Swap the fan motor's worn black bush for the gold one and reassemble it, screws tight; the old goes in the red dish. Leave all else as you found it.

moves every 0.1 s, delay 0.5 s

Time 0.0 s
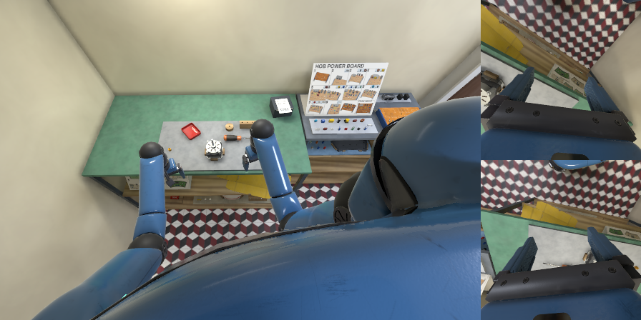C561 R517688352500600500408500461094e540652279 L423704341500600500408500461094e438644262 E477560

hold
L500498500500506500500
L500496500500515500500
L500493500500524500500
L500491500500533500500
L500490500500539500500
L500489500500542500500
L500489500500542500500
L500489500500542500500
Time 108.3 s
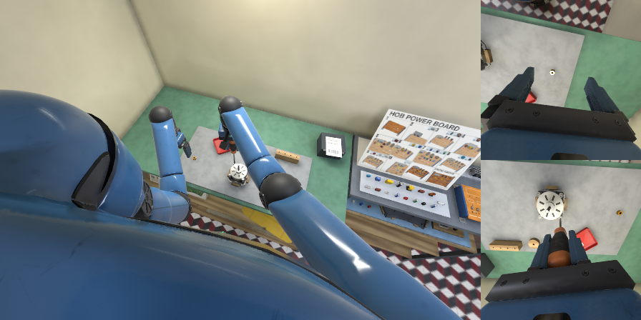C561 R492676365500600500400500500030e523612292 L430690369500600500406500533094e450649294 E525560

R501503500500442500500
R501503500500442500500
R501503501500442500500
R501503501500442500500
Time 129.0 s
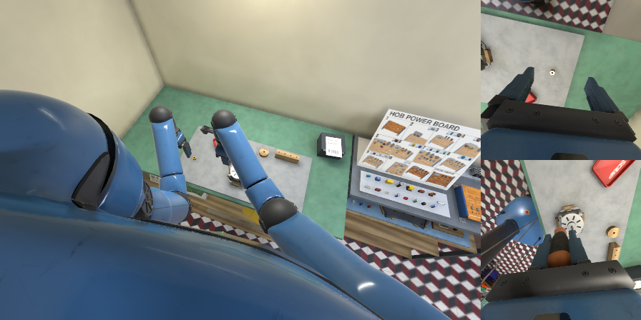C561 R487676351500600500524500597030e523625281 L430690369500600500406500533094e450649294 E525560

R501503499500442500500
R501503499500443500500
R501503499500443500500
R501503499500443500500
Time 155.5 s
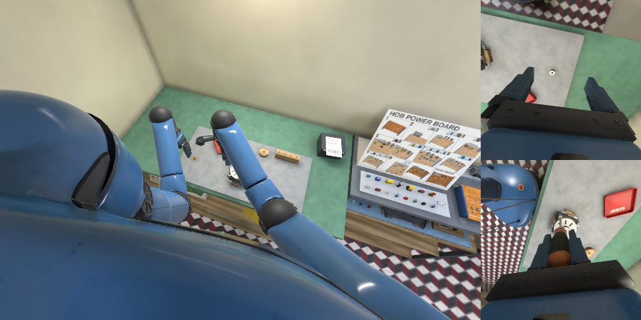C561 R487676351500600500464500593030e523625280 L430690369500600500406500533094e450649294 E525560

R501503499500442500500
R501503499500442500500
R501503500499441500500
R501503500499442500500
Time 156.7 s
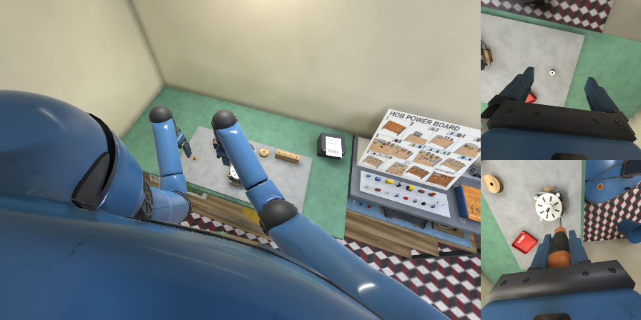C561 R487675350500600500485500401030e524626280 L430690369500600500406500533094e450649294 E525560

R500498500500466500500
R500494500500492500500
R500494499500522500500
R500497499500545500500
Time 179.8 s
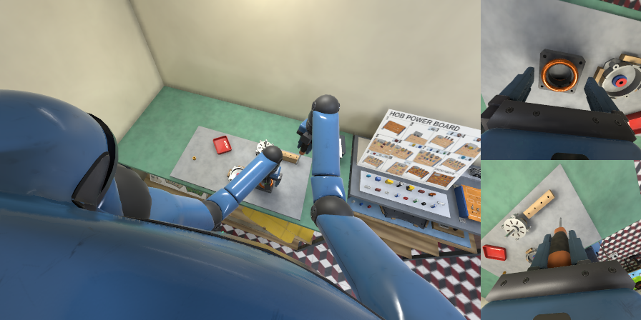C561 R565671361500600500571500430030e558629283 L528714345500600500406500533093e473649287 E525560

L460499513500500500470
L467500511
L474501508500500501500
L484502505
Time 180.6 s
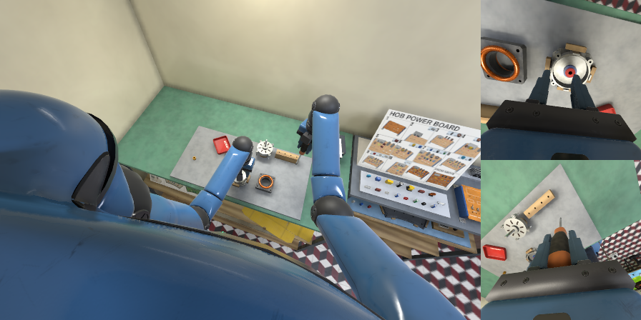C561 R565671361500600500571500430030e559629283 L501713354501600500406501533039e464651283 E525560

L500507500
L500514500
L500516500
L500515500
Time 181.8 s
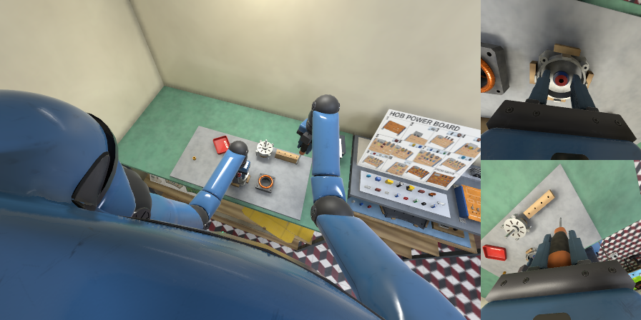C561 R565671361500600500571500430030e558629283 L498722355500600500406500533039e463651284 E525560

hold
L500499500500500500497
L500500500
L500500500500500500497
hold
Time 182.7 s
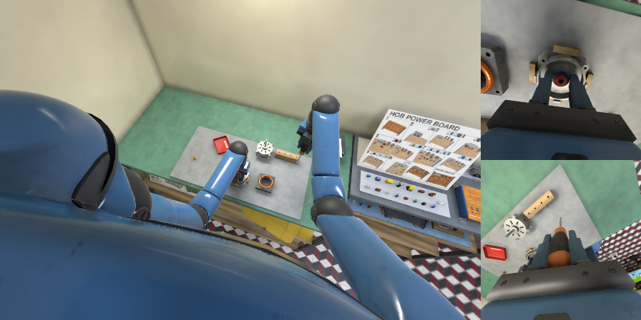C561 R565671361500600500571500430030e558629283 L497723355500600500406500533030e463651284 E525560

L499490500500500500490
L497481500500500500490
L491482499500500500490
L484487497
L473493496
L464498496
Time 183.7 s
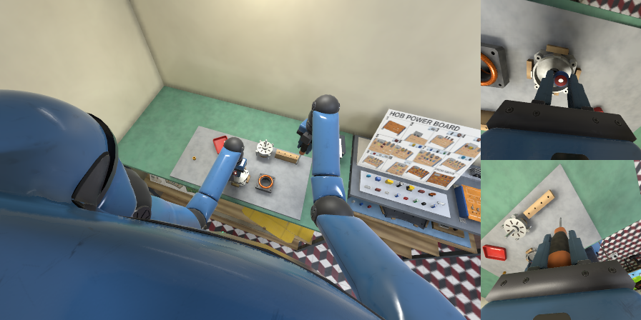C561 R565671361500600500571500430030e558629283 L492715354500600500406500533028e461651281 E525560

L487512498
L494517499
L498515500
L500511500
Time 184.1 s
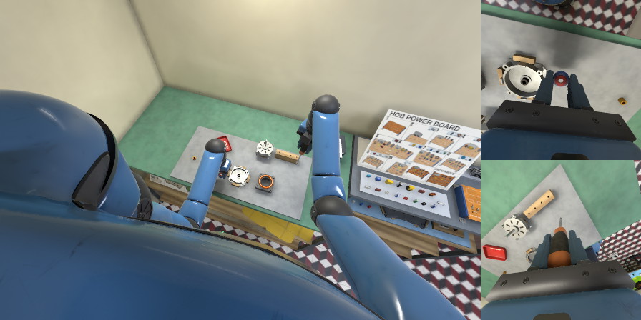C561 R565671361500600500571500430030e558629283 L475715352501600500406501533028e458652275 E525560

L500508500
L500507500500500500510
hold
hold
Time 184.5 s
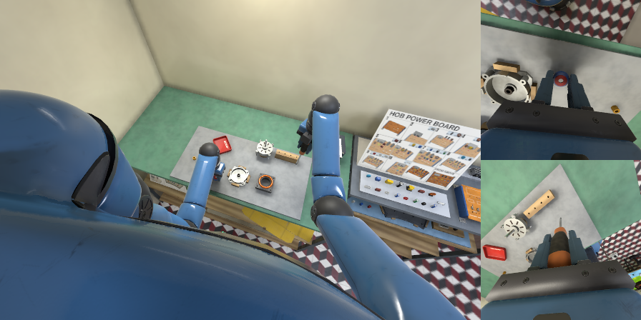C561 R565671361500600500571500430030e558629283 L470721351500600500406500533028e457652273 E525560

hold
hold
hold
L501489500
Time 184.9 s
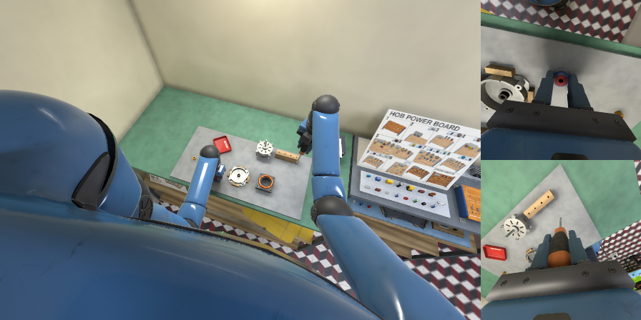C561 R565671361500600500571500430030e558629283 L470725352500600500406500533029e457652274 E525560

L503479500
L509477501
L517481502500500500489
L528488504
L537495505
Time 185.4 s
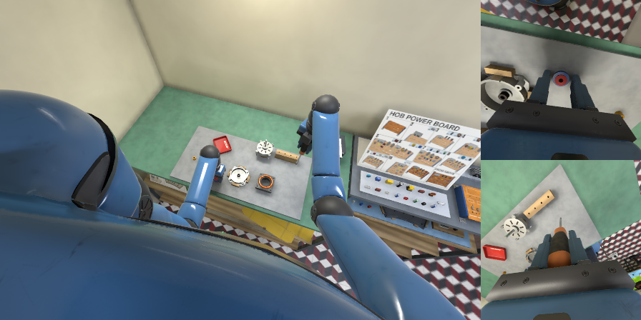C561 R565671361500600500571500430030e558629283 L470724352500600500406500533038e457652274 E525560

L541498505
L541499505
L533500504
L523500503
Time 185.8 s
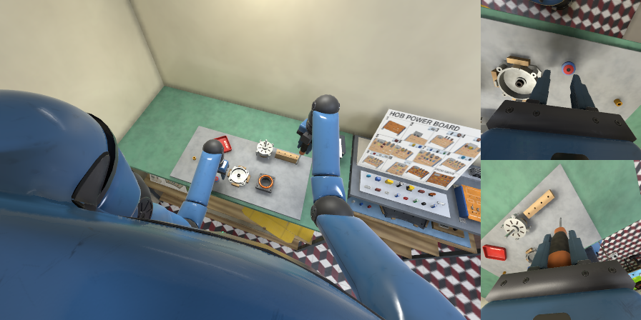C561 R565671361500600500571500430030e558629284 L476715352500600500406500533038e457652274 E525560

L512499501
hold
hold
hold
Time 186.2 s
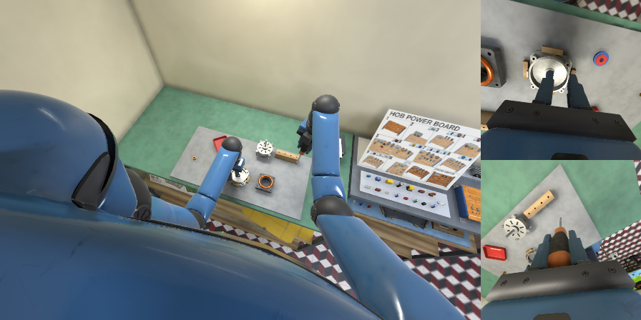C561 R565671361500600500571500430030e558629283 L493714354499600500406499533027e461652280 E525560

L500510500
L500519500
L499518500
L499512500
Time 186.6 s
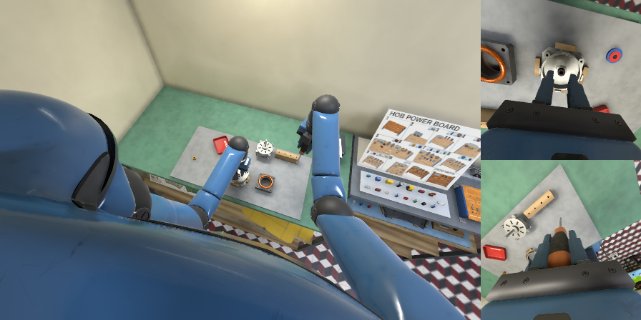C561 R565671361500600500571500430030e558629283 L498714355500600500406500533027e463651283 E525560

L500506499
hold
hold
L500500500500500500472
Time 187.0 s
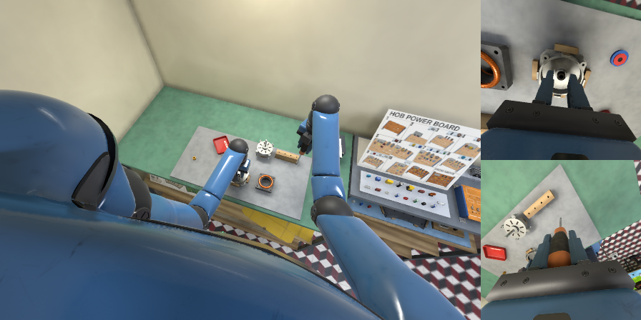C561 R565671361500600500571500430030e558629283 L497720355500600500406500533027e463651284 E525560

hold
hold
hold
hold
hold
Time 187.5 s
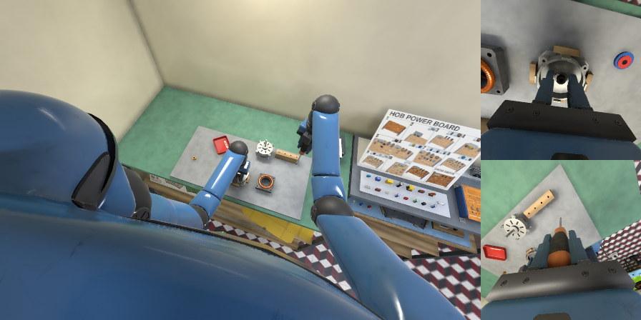C561 R565671361500600500571500430030e558629283 L497722355500600500406500533027e463651284 E525560

hold
hold
L499489501
L498479503
L495479509
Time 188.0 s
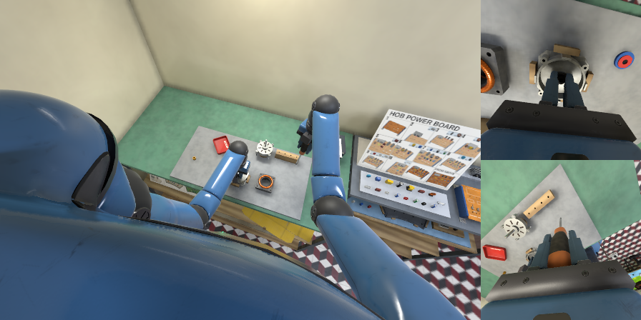C561 R565671361500600500571500430030e558629283 L497722355500600500406500533014e463651284 E525560

L492485517
L487492528
L482498536
L478500543
L476499547
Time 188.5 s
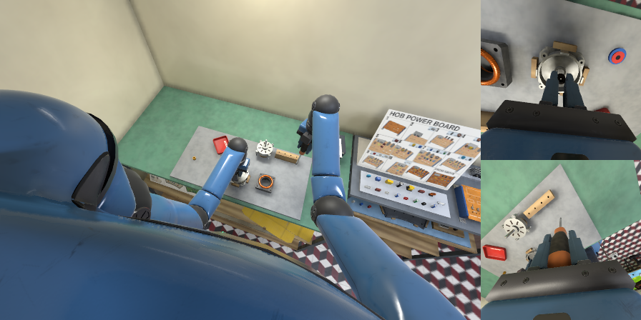C561 R565671361500600500571500430030e558629283 L497717356500600500406500533014e463651284 E525560

L476499547
L477499545
L480499540
L484499534
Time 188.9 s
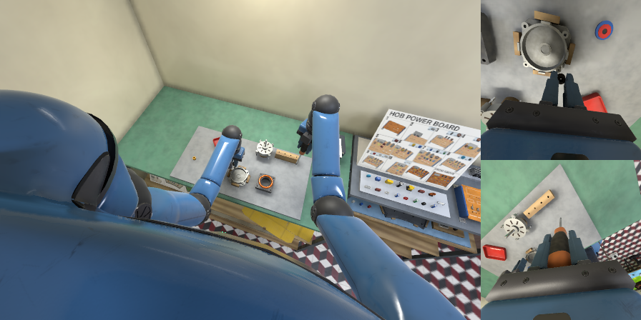C561 R565671361500600500571500430030e558629283 L490714370500600499406500533014e464649293 E525560

L489499523
L493499514501500500500
L497500506
L499500501
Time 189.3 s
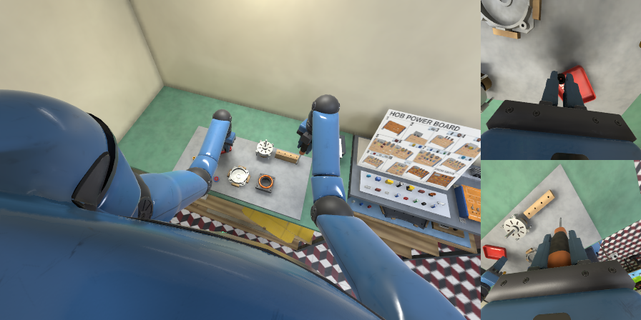C561 R565671361500600500571500430030e558629283 L480714390500600499406500533014e465641311 E525560

hold
hold
L500507500
L500516500
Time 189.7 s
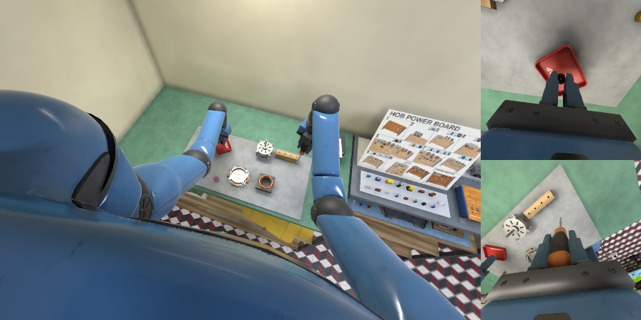C561 R565671361500600500571500430030e558629283 L475714399500600500406500533014e464634323 E525560

L500516500
L500511499
L500508499
L500507499500500500515
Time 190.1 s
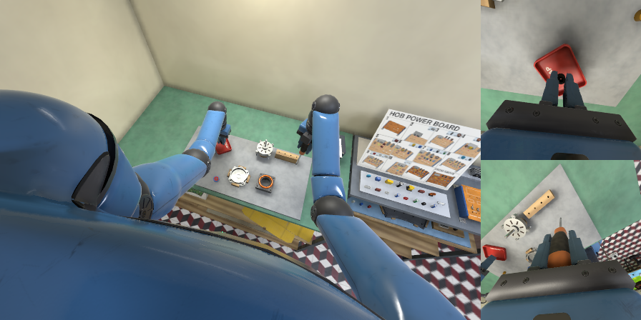C561 R565671361500600500571500430030e558629283 L475714400500600500406500533014e464634323 E525560

hold
hold
L500500500
hold
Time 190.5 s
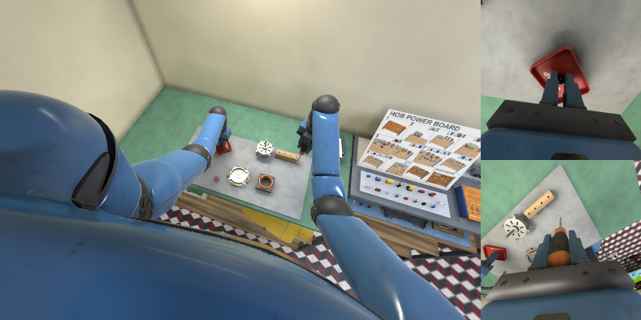C561 R565671361500600500571500430030e558629283 L475721399500600500406500533014e464631326 E525560

hold
hold
hold
L499489500
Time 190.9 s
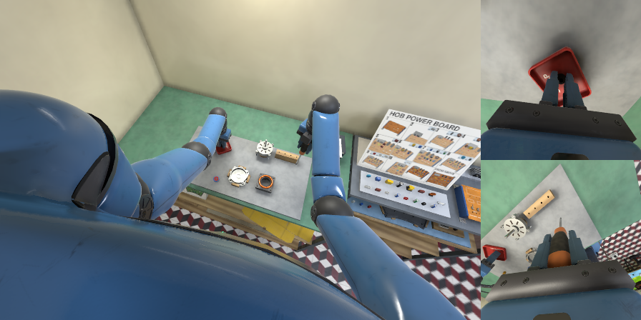C561 R565671361500600500571500430030e558629283 L475722399500600500406500533019e465630327 E525560

L497479499
L491480494500500500503
L484485490
L474492485
L465498480
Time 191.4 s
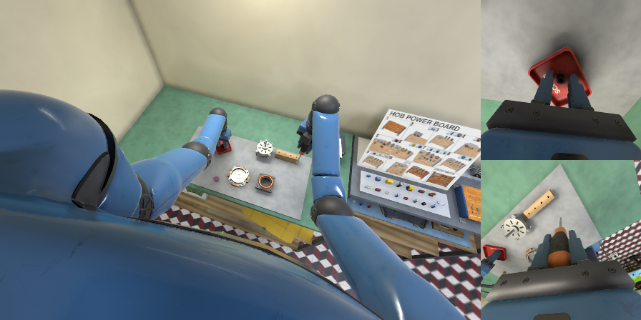C561 R565671361500600500571500430030e558629283 L475722399500600500406500533029e465630327 E525560

L458500476
L455500474
L457500475
L462500478
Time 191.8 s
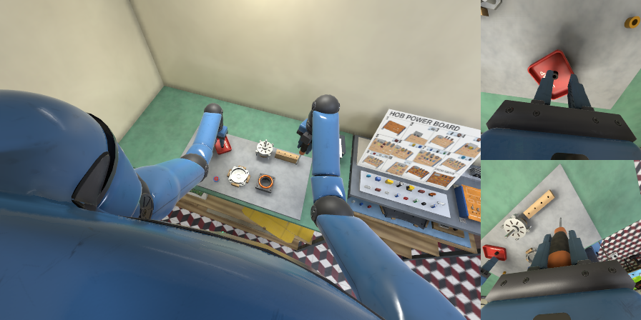C561 R565671361500600500571500430030e558629283 L470714397500600500406500533033e462636320 E525560

L470500483
L479500489
L489500494
hold
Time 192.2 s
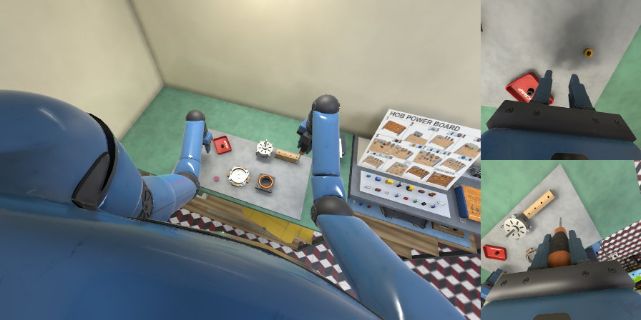C561 R565671361500600500571500430030e558629283 L452714386501600500406500533032e455643308 E525560

hold
hold
L500508501
L499515503
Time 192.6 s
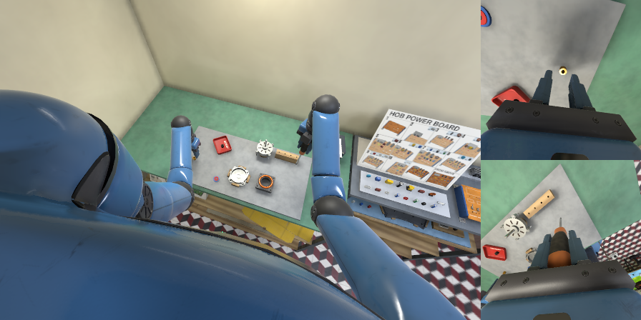C561 R565671361500600500571500430030e558629284 L440714380500600500406500533032e451646301 E525560

L499516502
L499515501
L500513500
L500509500
L500504500
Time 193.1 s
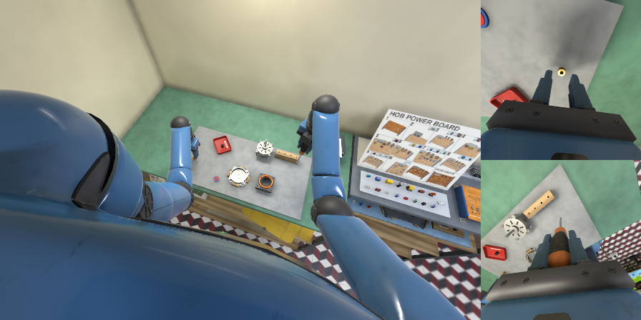C561 R565671361500600500571500430030e558629283 L440715380500600500406500533032e451646301 E525560

hold
hold
L500500499500500500467
hold
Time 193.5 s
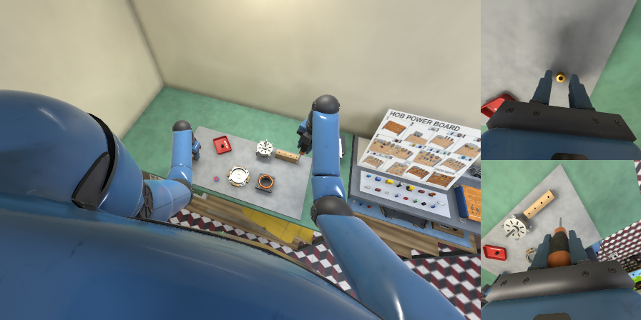C561 R565671361500600500571500430030e558629283 L439722380500600500406500533032e451645303 E525560

L500499500
hold
hold
hold
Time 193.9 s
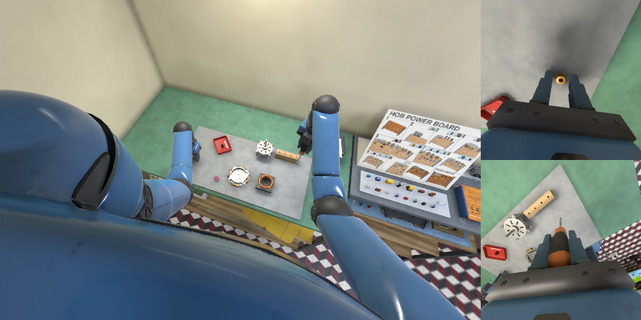C561 R565671361500600500571500430030e558629283 L439723381500600500406500533032e451645304 E525560

hold
hold
L502489499
L505479498
